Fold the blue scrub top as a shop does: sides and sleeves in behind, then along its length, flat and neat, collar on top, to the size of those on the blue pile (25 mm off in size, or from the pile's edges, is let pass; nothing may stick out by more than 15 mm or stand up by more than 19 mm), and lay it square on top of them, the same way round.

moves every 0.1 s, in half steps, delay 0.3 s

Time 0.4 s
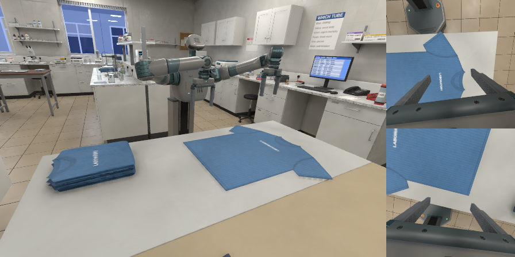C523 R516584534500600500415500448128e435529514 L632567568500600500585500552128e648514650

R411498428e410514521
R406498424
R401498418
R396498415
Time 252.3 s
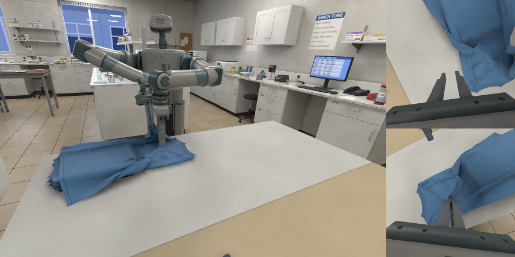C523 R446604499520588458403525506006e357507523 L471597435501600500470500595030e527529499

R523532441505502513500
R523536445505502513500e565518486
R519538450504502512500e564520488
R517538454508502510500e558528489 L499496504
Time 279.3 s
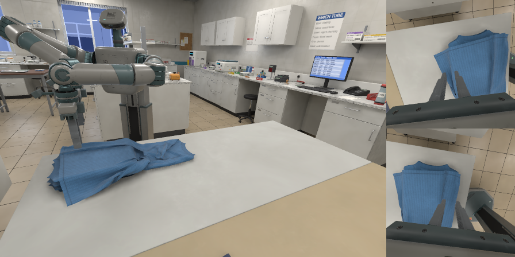C523 R366591467500600500457500590032e294488494 L394591410500600500457500590025e459527466

hold
hold
hold
hold
hold
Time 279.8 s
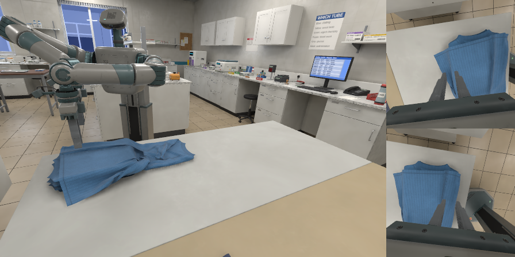C523 R366591467500600500457500590032e294488494 L395591410500600500457500590025e459527466

R499498502500500500503 L499506497499498502516
L500514490498496503500
R497498501 L500524483498492503500
R496498499 L499528477497492505500
R494500498 L497534476497490505500
R492500497 L496538473494490505500
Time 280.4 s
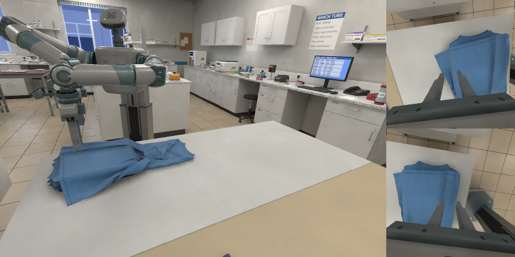C523 R366591467499600500457500590035e294488494 L395593408499600500455500589041e459528466

R491500496 L497544472494488505500
R489500495 L499548470493486507500
R487502494 L498550467494486508500
R487502491 L498554467493486510500
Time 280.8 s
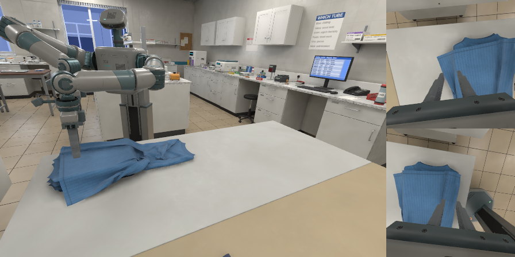C523 R365591466500600500457500590035e293488494 L394599404496600498450500587041e458532466

R485504490 L497556469493486510500
R485504487 L497558469492484509500
R483506486 L497560469493488507500
R479508481498500499500 L497560469494492505500
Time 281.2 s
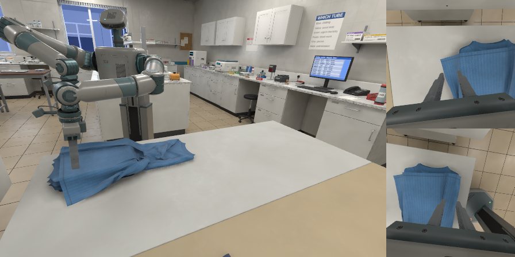C523 R363592464500600500457500590035e292489494 L394608398491599494443500582041e457537466

R477512477 L497564469495496504500
R473516472 L497564469495496504500
R473518472 L495564472497496505500
R471520471 L497558476496496507500
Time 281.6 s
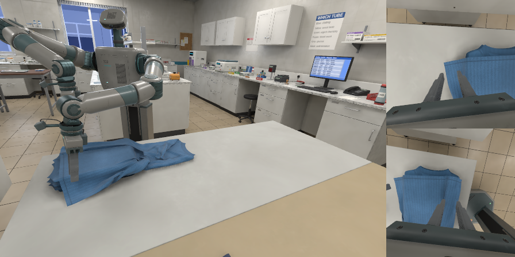C523 R360593461500600500457500590035e290491494 L394619392488599491439500579041e454543466

R475520473 L497552483
R475518476 L499546487495498504500
R480516479 L499538494496498502500
R482514483 L500532500
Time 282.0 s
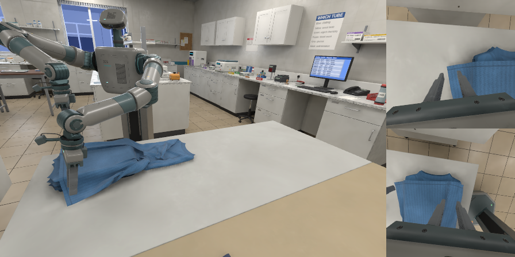C523 R356597456500600500457500590035e287495494 L393629388485598489437499578041e449549467

R486512485 L499524502
R488510489 L501520503
R490508490 L499516504
R492506494 L499512504
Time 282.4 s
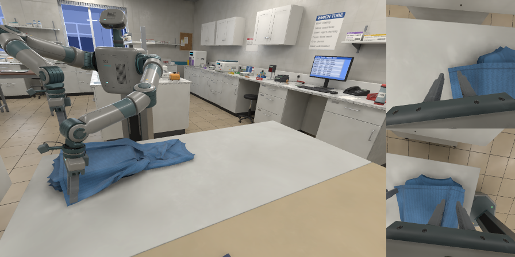C523 R353599453500600500457500590035e286497493 L393635387484598487437500577041e447552468

R495502497
hold
L501498503
hold
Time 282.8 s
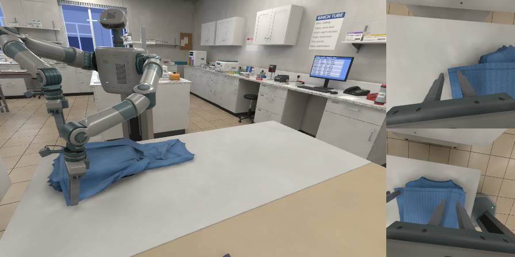C523 R351601451500600500457500590035e285499493 L393638387484598487437500577041e446554468

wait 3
L501496506
R501498503
hold
hold
L501496503
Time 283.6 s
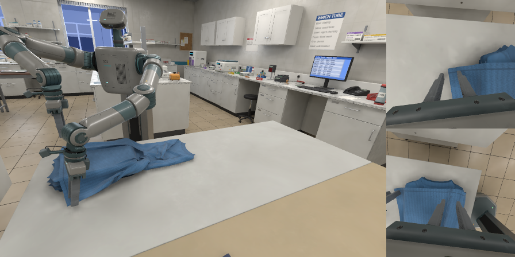C523 R351601451500600500457500590035e285499493 L393638387484598487437500577041e447554468

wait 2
L498498503501500503500
L498502503504500505500
L498506503505500506500
L499508502508500506500
L498508503508500506500
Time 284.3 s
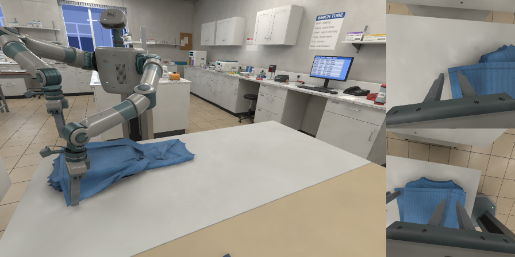C523 R351601451500600500457500590035e286499493 L393638387484598487436499577041e447554468

L498508503
L498506506
L499508504
L499506504
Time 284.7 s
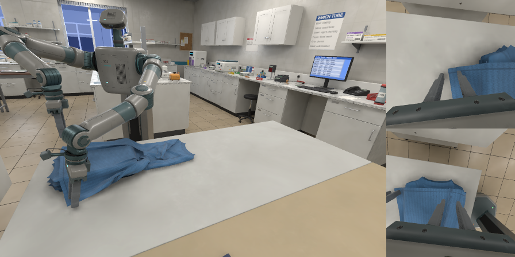C523 R351601451500600500457500590035e286499493 L393640387480598492437494577041e442555468

hold
L499504504
hold
hold
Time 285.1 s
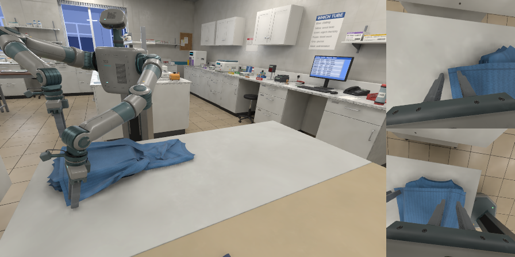C523 R352600451500600500457500590035e286499493 L393640387480598492437493577041e441555468

L498504506499500502497
hold
L497502508500500500497
L496502509
L495502511502500501497
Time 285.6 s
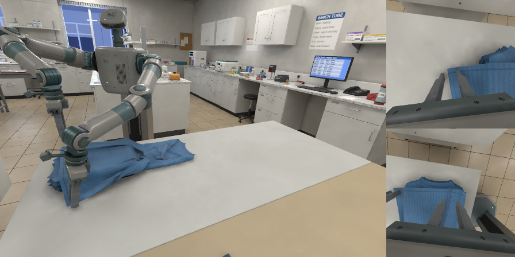C523 R351601451500600500457500590035e286499493 L393640387480598492436494577038e442555468

L494502513
L494502513502500501497
L494502513
L494502513502500501497
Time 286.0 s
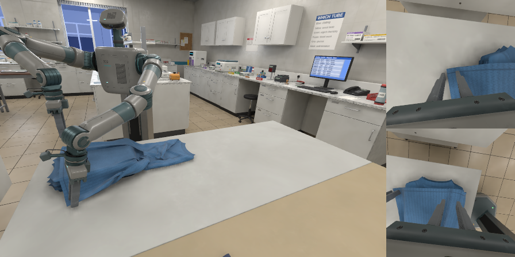C523 R352601451500600500457500590035e286499493 L393640387480598492436494577032e443555468

L494502513
L494502513502500501497
hold
L495502511500500500497
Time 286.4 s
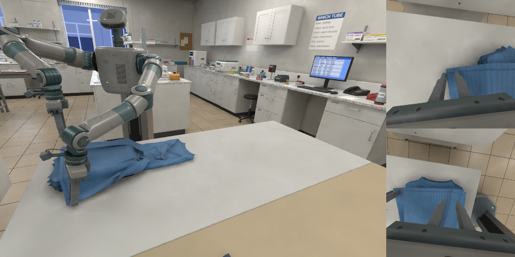C523 R352601451500600500457500590035e286499493 L392640388480598492436494577027e443555468

hold
L498502506500500500497
hold
L499502504500500500497
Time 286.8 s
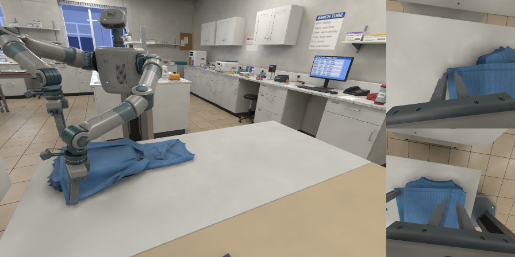C523 R351601451500600500457500590035e286499493 L392640389480598492436493577021e444555468

hold
L499502504500500500497
hold
L501504503500500500497
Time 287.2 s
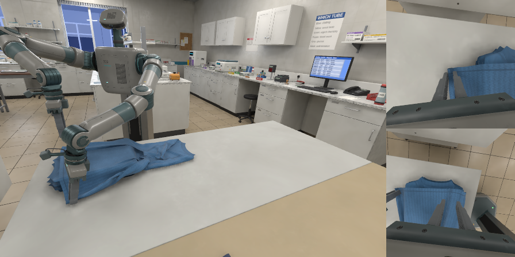C523 R351601451500600500457500590035e286499493 L391640389480598492436493577016e444555468

hold
L502504504500500500497
hold
L502504504498500499497
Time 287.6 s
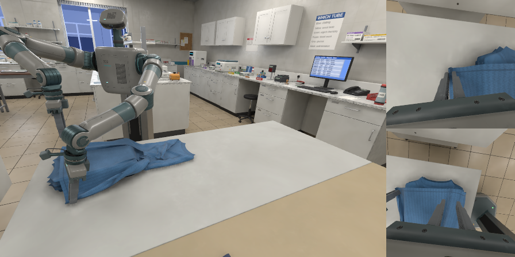C523 R351601451500600500457500590035e286499493 L391640389480598492437493577011e444555468

hold
hold
hold
hold
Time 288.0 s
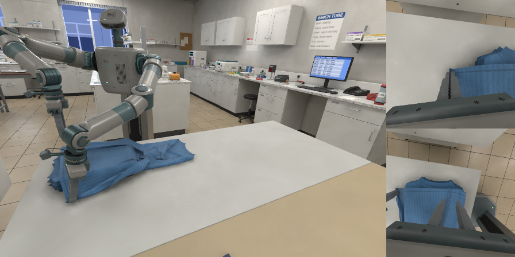C523 R351601451500600500457500590035e286499493 L391640389479598492437493577002e444555468

L503504502500500500506
hold
R502508501
R503518502 L502504504
R507534504e514522490
R509546504e518528488
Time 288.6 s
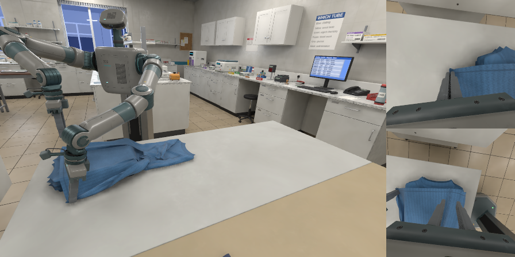C523 R351601451500600500457500590035e286499493 L391640389479598492437493577002e444555468

R509554504e519534486
R511558505
R511560505
R511560505500500500500
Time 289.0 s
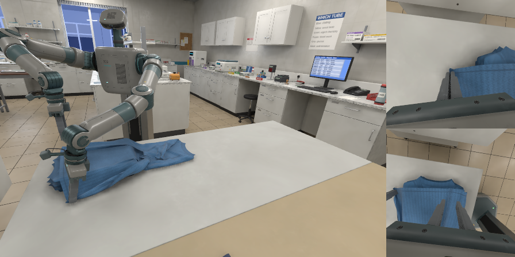C523 R353606451500600500457500590035e288502492 L391640389479598492437493577002e444555468

R509554504
R508544503
R505530503
R503516502
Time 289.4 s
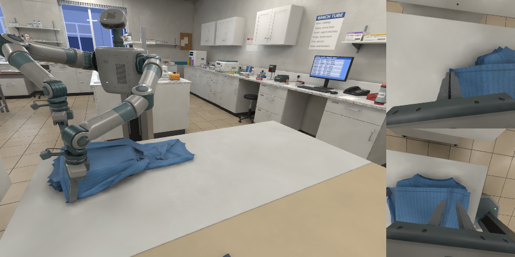C523 R354615452500600500457500590035e290507490 L391640389479598492437493577002e444555468

hold
hold
hold
R499500502
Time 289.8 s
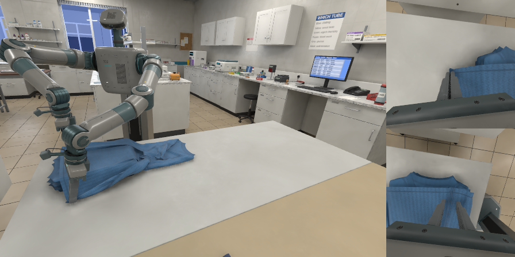C523 R355621452500600500457500590035e291511489 L391640389479598492437493577002e444555468

R499502502
R499506502
R499508502
R499510502
R499510502
R499510502
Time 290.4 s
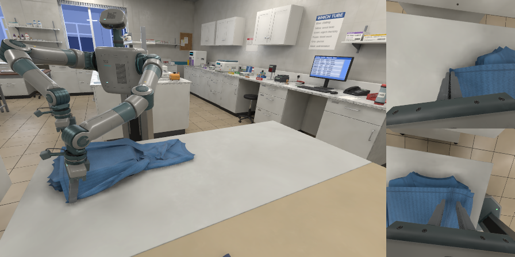C523 R355622452500600500457500590035e291512489 L391640389479597492437493577002e444555468

R501510503
R501508503
R501506503
hold
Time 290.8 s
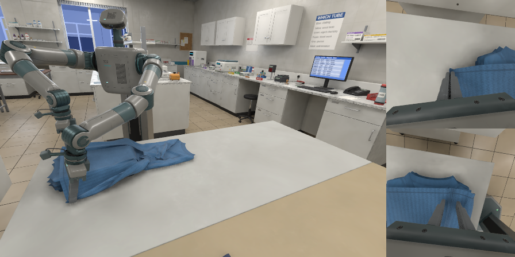C523 R355624452500600500457500590035e292513489 L391640389479598492437493577002e444555468

R499502502500500500497
hold
hold
R499498502 L501498503
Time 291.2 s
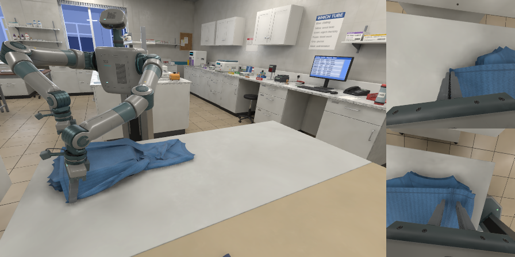C523 R355625452500600500457500590035e292514489 L391640389479598492437493577002e444555468

hold
hold
hold
R501500503500500500503
hold
